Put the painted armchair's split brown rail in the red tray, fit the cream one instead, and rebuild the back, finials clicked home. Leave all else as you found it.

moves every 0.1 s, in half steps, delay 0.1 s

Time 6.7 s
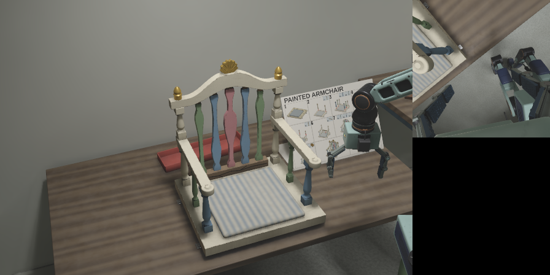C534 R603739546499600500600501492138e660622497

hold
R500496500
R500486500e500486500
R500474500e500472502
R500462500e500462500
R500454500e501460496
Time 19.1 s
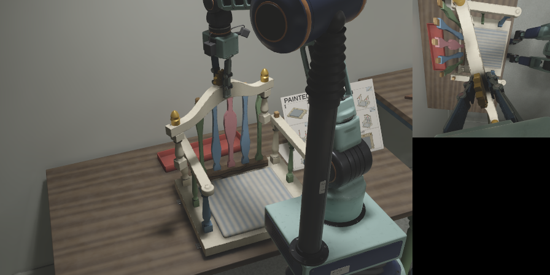C534 R501676577500600500567500426028e553590508

R456496427500466500500
R453496433498464500500
R450496447498464500500
R446496456498464500500
R442496465500464502500
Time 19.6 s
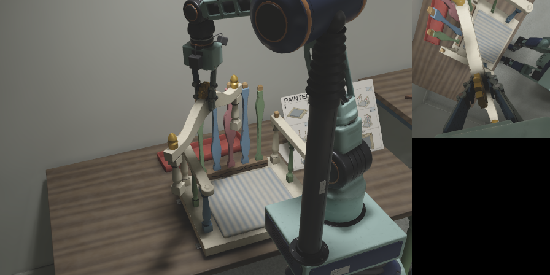C534 R488675558500600500589500454028e553588501

R440496475500464502500
R436496485500464502500
R431496496500464500500
R430496504500462500500
R428498514500464502500
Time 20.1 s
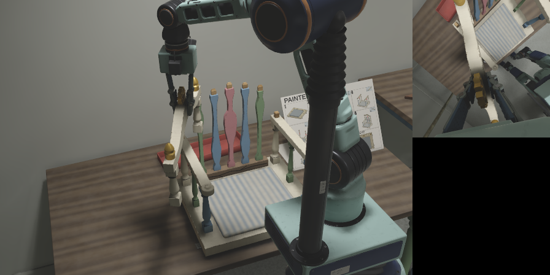C534 R471675552500600500599500488028e545592506

R427498515500464502500
R425496519500464500500
R423496517500464502500
R425500517502464502500
R429514518502466502500
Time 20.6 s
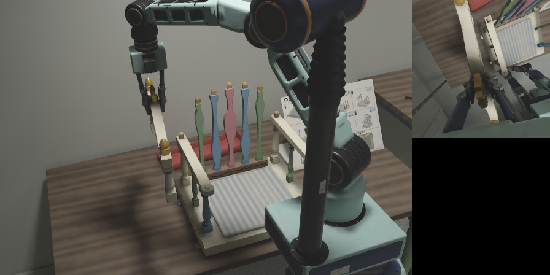C534 R450674556501600499597500525028e528604517

R431536516502468502500
R450566512502478502500
R476590505500490500500
R496602501500496500500e496516518
R500602500e502512519
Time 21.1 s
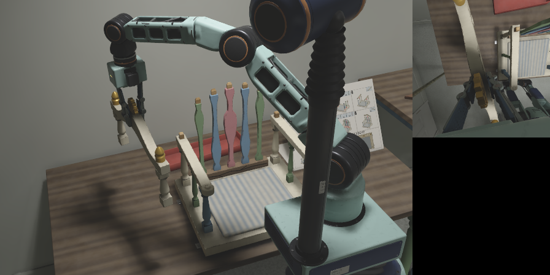C534 R435689559500600500588500548028e515618523

R502604500
R502604500
R502602500
R502602498
R500600498
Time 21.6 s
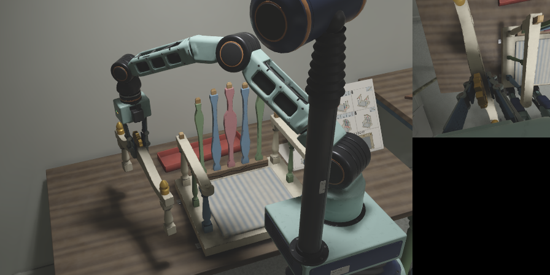C534 R435719559500600500588500548028e513623527

R502598498
R502586500
R502574498
R500556500
R500544500
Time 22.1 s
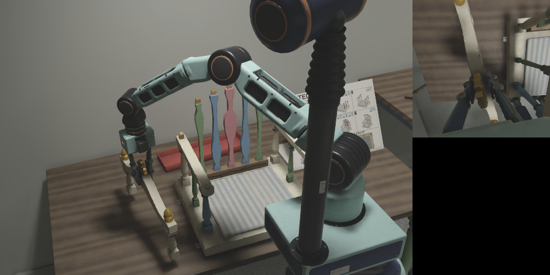C534 R435745559500600500588500548028e508634531

R500522500
hold
hold
R500496500
hold
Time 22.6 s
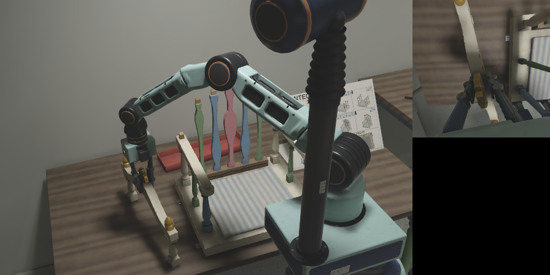C534 R435751559500600500588500548028e506637531

hold
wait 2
R500500500
R500506500
R500510500
R500508500
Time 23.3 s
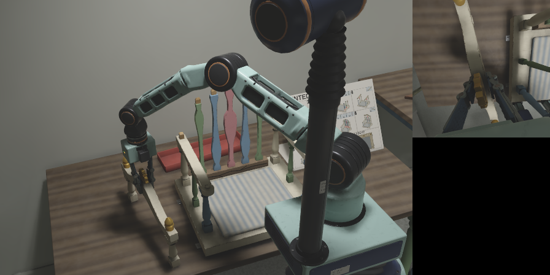C534 R435753559500600500588500548028e506638531

R500506498
R502508498
R500498500
hold
hold
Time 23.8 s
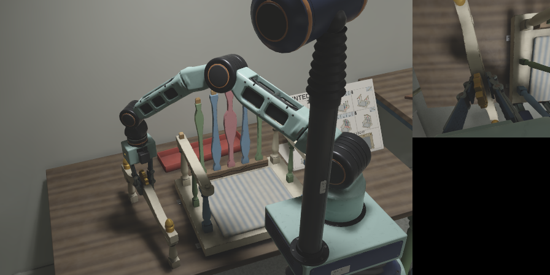C534 R435754559500600500588500548028e505639532

hold
hold
hold
R502498500500500500532
R502500498
hold
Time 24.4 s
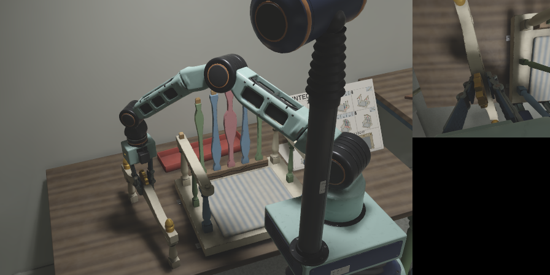C534 R435754559500600500588500548032e505639532

hold
hold
hold
hold
R500488500
R500468500
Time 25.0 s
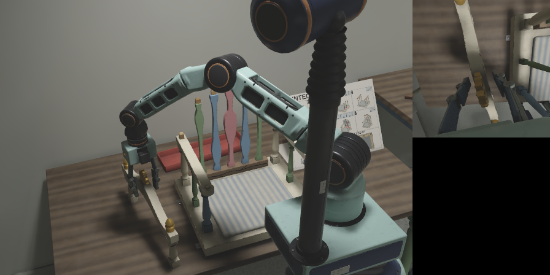C534 R435754559500600500588500548060e506639532

R500438500
R500414500
R502396502
R503392505502500502500
R517414516506500509500
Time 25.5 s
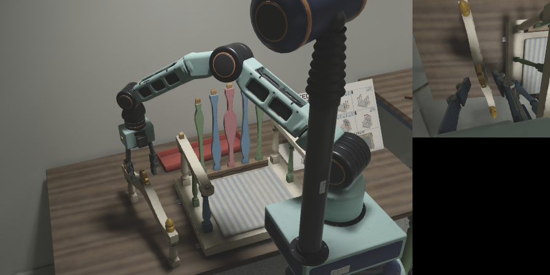C534 R435735559500600500588500548060e510629529

R540442535510498520500
R558470547515496528500
R563486552516498532500
R561494550516498532500
R563496552518498532500
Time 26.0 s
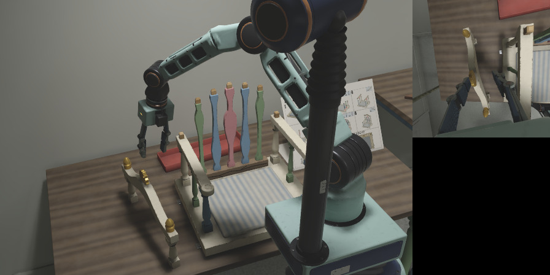C534 R446721569479597511586513550060e529609527

R563496550518496532500
R561494550518496532500
R561494551518498532500
R561496551516498532469
R564498554519502528500
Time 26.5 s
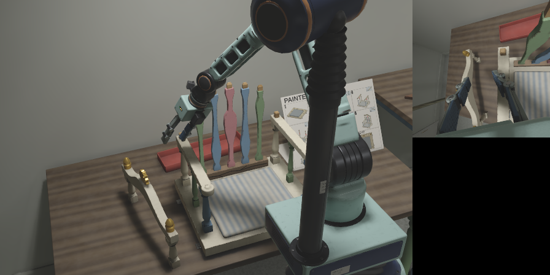C534 R463719583451583525578529556060e552601530

R568502555524508523500
R555512542523514509500
R539520529520522492500e432482465
R525522517517526479500e397478446
R522520513516528475500e392486441
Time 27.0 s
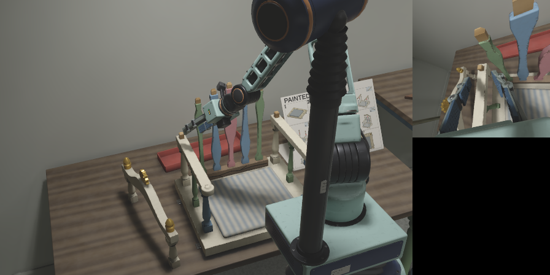C534 R479722595443569545578529555051e561602534

R522520511514528474500
R520520510513528476500
R512532509512524480500
R508558510511518486500
R500570518512512492500
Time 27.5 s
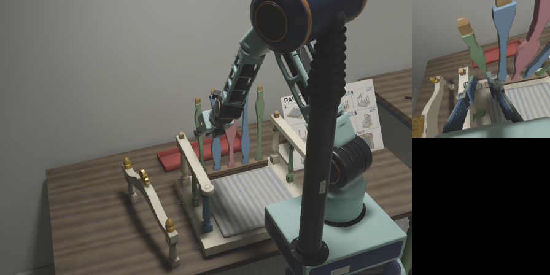C534 R484729598471571564593505537029e534603522

R492560531518506500500
R486540536521500506500
R487526532519498508500
R490514520513500505500
R494506509
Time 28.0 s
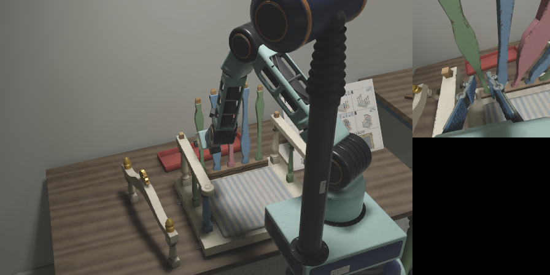C534 R483743606474560576595500532029e522618531

hold
hold
hold
R502498500500500502500
R504498503500500502471
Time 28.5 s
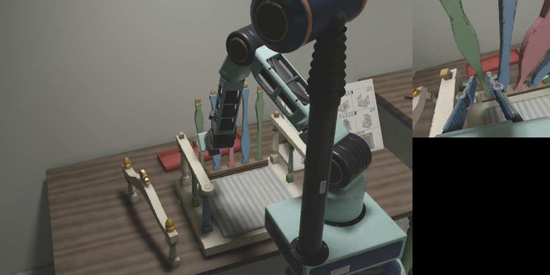C534 R482744607474558578595500532029e520620532

hold
hold
hold
hold
hold
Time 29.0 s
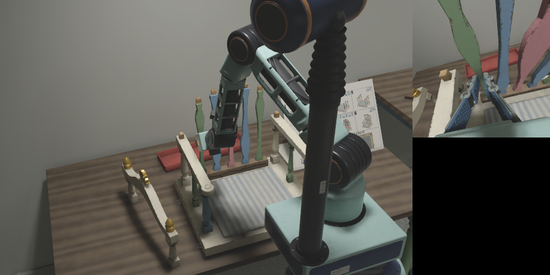C534 R482743607474557578595501532013e521620533

R500496500
R500480500
R500460500
R503448496496498499500
R504450491488498498500
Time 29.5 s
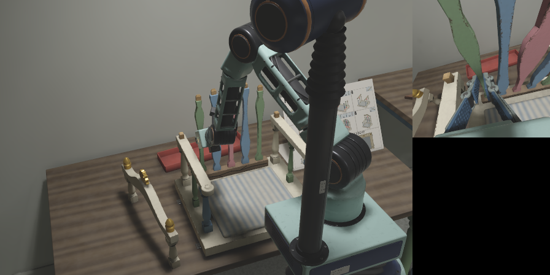C534 R482739607474558577595501532013e523617531

R510470484479496494500
R509492477469490490500
R512504474466488489500
R514508472465488491500
R512512472467488493500
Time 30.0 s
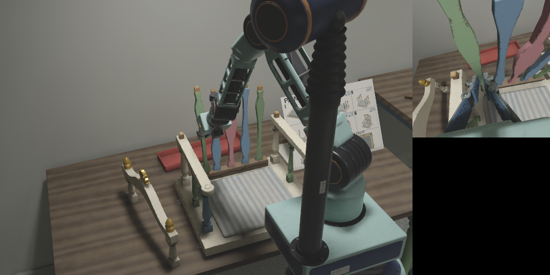C534 R485733602474575561592502538013e531605523

R514516472464488495500
R516520471462488494500
R515524468465490493500
R516530464465494493500
R516532462463496490500
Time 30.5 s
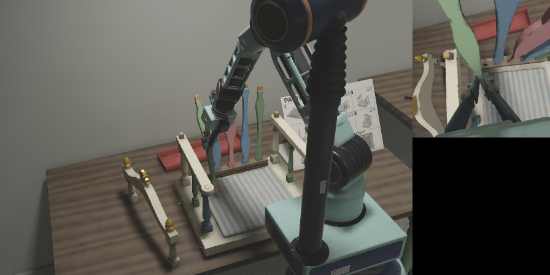C534 R489737594474592530588510546013e534605525

R516536461463498490500
R517542457464500488500
R517544457466504485500
R516546452467504483500
R516550450469504481500
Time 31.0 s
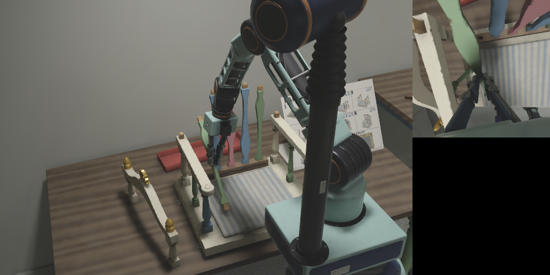C534 R493748583484599496589516542013e528614532

R519552449470506479500
R519552447470506477500
R518556442472504478500
R519558439472502478500
R521558437472502478500
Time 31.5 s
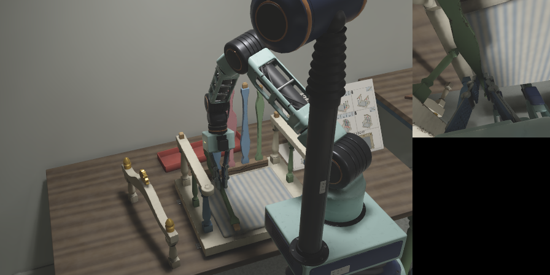C534 R498763568504595468594508534013e518630538

R521558437472502480500
R520554445475502484500
R514544464484500490500e483556511
R506530483493500496500
R501514494
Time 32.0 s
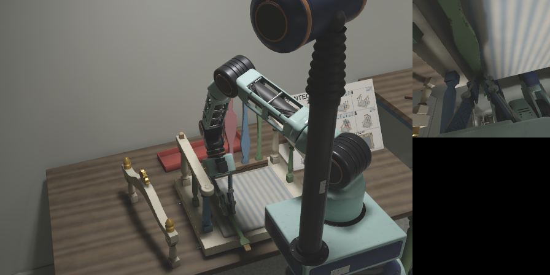C534 R504778553518583447595500532013e511649543

hold
R500500500
hold
R500500500500500500516
hold
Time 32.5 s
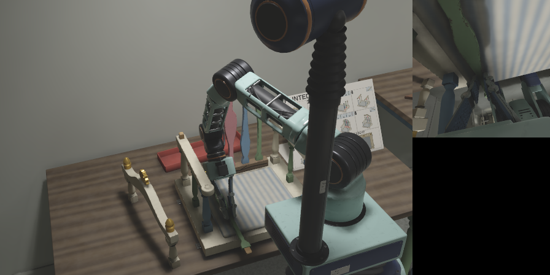C534 R504780553519582446595500532013e511651544

hold
hold
R500498500
R500486502505500503500
R499472504515500505509
